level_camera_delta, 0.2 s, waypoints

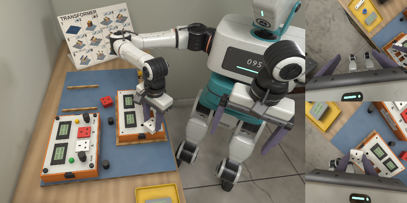R 23 633 498, 0 100 0, -71 0 70, 49. L 255 477 326, 0 100 0, -89 0 45, 128. Base. Camera 771, 3 72 70, 100 -4 0

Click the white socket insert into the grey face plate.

R490490550501533499489 L501501499 B500500500
